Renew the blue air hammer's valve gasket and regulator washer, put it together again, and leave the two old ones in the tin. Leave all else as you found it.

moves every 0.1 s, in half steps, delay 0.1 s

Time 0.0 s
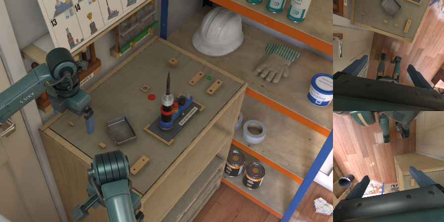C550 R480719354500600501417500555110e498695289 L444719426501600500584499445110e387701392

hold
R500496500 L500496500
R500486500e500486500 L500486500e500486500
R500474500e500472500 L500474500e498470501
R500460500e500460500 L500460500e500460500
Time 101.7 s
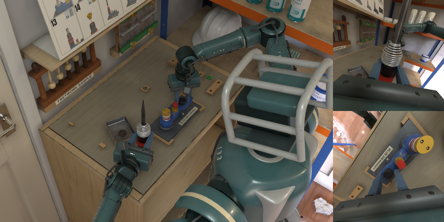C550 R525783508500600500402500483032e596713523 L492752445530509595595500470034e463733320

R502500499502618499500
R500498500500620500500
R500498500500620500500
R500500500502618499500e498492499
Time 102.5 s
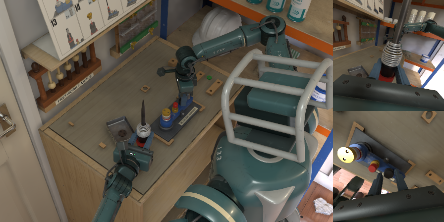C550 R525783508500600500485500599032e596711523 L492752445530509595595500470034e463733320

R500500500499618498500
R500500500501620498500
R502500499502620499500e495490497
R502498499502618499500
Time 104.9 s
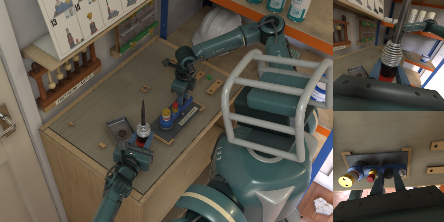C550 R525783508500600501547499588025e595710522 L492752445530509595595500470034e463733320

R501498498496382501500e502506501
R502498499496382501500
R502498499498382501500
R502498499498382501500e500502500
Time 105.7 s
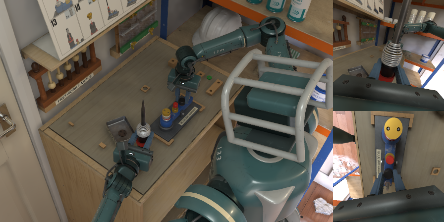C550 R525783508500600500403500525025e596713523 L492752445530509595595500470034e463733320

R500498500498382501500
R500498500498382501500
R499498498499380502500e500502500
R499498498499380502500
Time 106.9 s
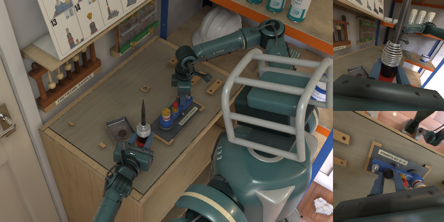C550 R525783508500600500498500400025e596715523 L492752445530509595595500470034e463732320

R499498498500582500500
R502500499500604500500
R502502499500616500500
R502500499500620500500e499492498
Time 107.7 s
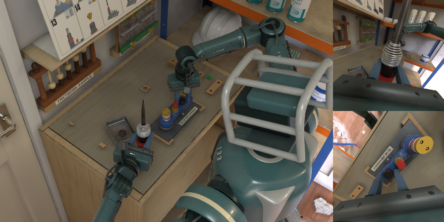C550 R525783507500600500402500483032e596713523 L492752445530509595595500470034e463733320

R502500499502618499500
R500498500502618499500
R500500500502618499500e498494499
R502500499500620500500
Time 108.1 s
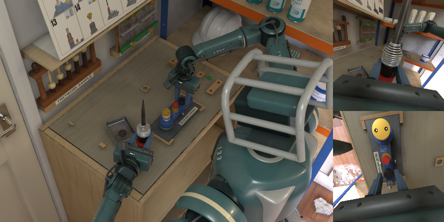C550 R525783508500600500422500562032e596712523 L492752445530509595595500470034e463733320

R502500499500618500500
R500498500500618500500e499490498
R500500500501618498500
R500500500501620498500
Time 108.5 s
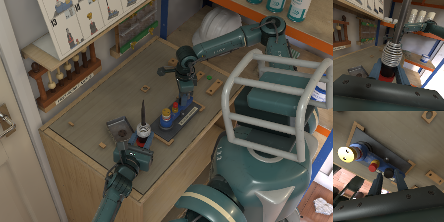C550 R525783508500600500485500599032e596711523 L492752445530509595595500470034e463733320

R502500499502618499500
R502498499502618499500e499490498
R500498500500618500500
R500500500500620500500
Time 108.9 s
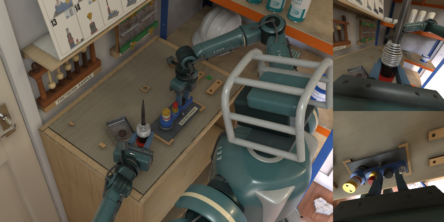C550 R525783508500600500564500577032e596709522 L492752445530509595595500470034e463733320

R500500500502620499500e495492497
R502500499501618498500
R500498500502618499500
R500500500500618500500e499490498
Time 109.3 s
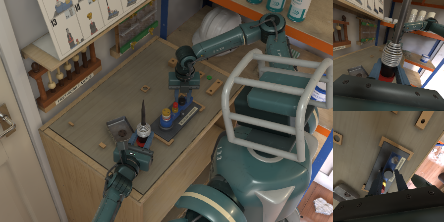C550 R525783508500600500600500492032e595708522 L492752445530509595595500470034e463733320

R502500499500618500500
R502500499500608500486
R500500500500548500500
R500500500500480500500
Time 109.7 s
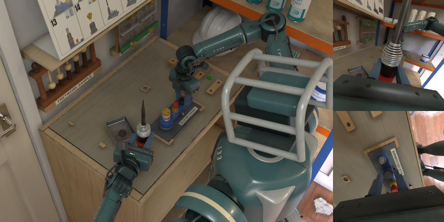C550 R525783508500600500562500421031e595706521 L492752445530509595595500470034e463732320

R502500499500424500500
R502500499500394500500e500502500
R502500499500384500492
R502500499500382500500
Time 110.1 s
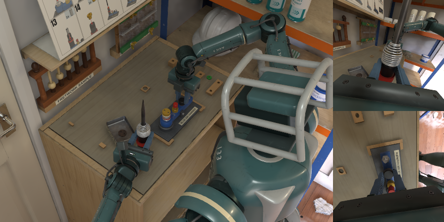C550 R525783508500600500588500452025e595707522 L492752445530509595595500470034e463733320

R501500498498382501500
R501500498498380501500e501508502
R501500498498380501500
R501500498498382501500
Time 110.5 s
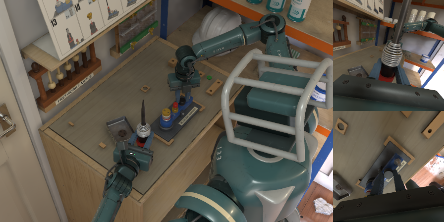C550 R525783508500600500594500533025e595709522 L492752445530509595595500470034e463733320

R501500498498382501500e502504501
R501498498498382501500
R501498498498380501500
R501498498498380501500e502508501
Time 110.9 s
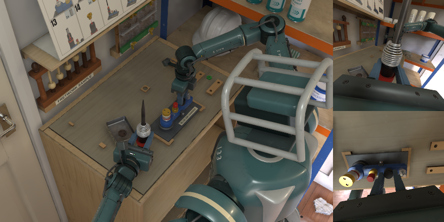C550 R525783508500600501547499588025e595710522 L492752445530509595595500470034e463733320

R501498498496382501500
R502498499496382501500e504502501
R502498499498382501500
R502498499498380501500
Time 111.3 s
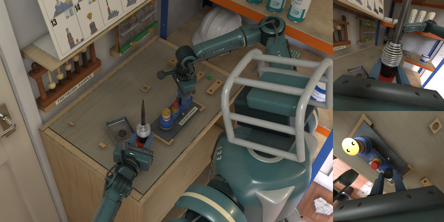C550 R525783508500600501465499594025e596711523 L492752445530509595595500470034e463733320

R501498498498380501500
R501498498498382501500e500502500
R501498498498382501500
R501498498498382501500
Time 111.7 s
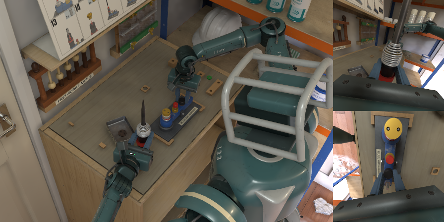C550 R525783508500600500406499535025e596712523 L492752445530509595595500470034e463733320

R501498498498382501500e498506501
R499498498498382501500
R499498498498380501500
R499498498499380502500e500502500
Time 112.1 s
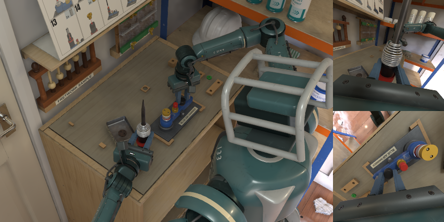C550 R525783508500600500417500444025e596714523 L492752445530509595595500470034e463733320

R499498498499382502500
R499498498499390502500
R499498498498428501500
R499498498498470501500
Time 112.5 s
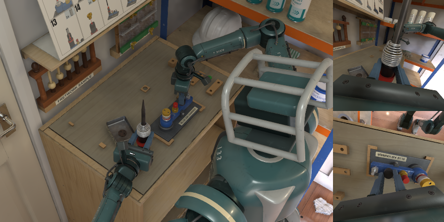C550 R525783508500600500476500403025e596714523 L492752445530509595595500470034e463733320

hold
hold
R499498498498524501510
R499498498498552501508e502494499
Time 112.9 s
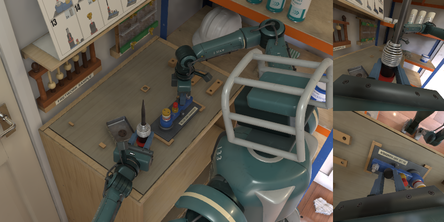C550 R525783508500600500498500400025e596715523 L492752445530509595595500470034e463733320

R502500499500582500500
R502500499502604499500
R502502499500616500500e499492498
R500500500500618500500
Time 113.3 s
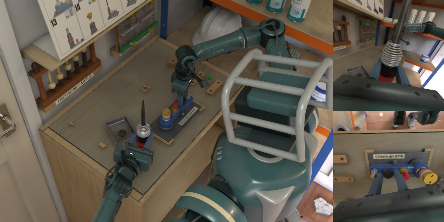C550 R525782508500600500448500415033e596714523 L492752445530509595595500470034e463733320

R500498500500618500500
R502498499501620498500
R502500499501620498500
R500500500500618500500e498494499
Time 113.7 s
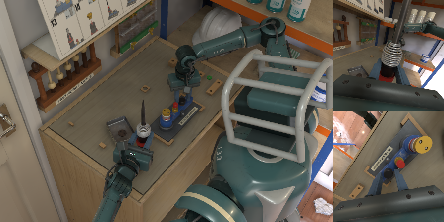C550 R525782508500600500401500483033e596713523 L492752445530509595595500470034e463733320

R500500500500618500500
R500500500502618499500
R502500499502618499500e499490498
R502500499502618499500
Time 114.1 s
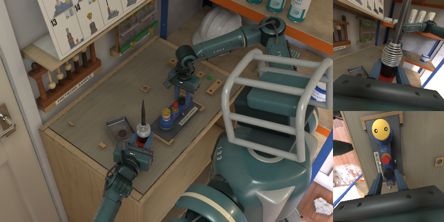C550 R525782508500600500422500563033e596712523 L492752445530509595595500470034e463733320

R500498500502620499500
R500500500500620500500
R500500500500618500500e499492498
R502500499500618500500
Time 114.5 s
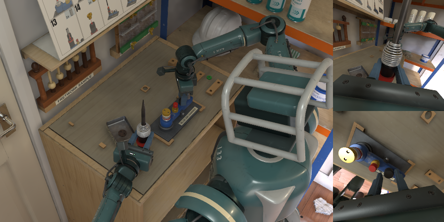C550 R525782508500600500496500600033e596711523 L492752445530509595595500470034e463733320

R500498500501618498500
R502500499501618498500
R500500500502618499500e495490497
R502500499502618499500
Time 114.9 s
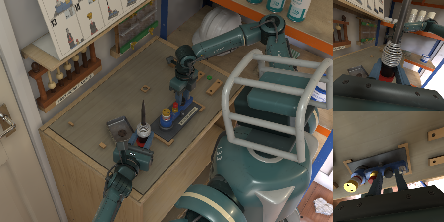C550 R525782508500600500572500570033e595710522 L492752445530509595595500470034e463733320

R500498500502618499500
R500500500500620500500e499490498
R500500500500620500500
R502498499502618499500
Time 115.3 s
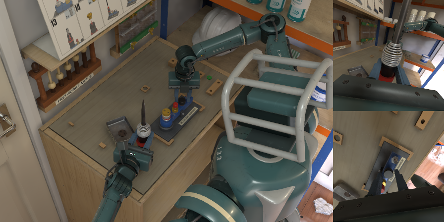C550 R525783508500600500600500492033e595708522 L492752445530509595595500470034e463733320

R502500499502618499500
R500500500500606500485e497490497
R500500500500548500500
R500498500500480500500
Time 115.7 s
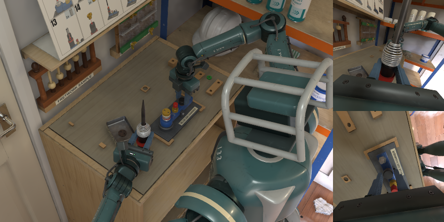C550 R525783508500600500562500422028e595706521 L492752445530509595595500470034e463733320

R502498499500424500500
R502498499498396501500
R502498499498384501492e501508502
R502498499498382501500
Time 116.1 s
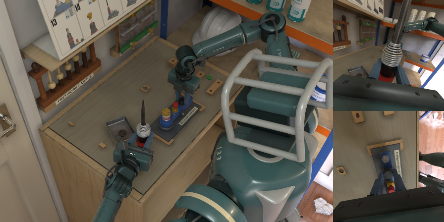C550 R525783508500600500588500452025e595707522 L492752445530509595595500470034e463733320

R502498499500382500500
R502498499500382500500e500502500
R502498499500380500500
R502498499498380501500
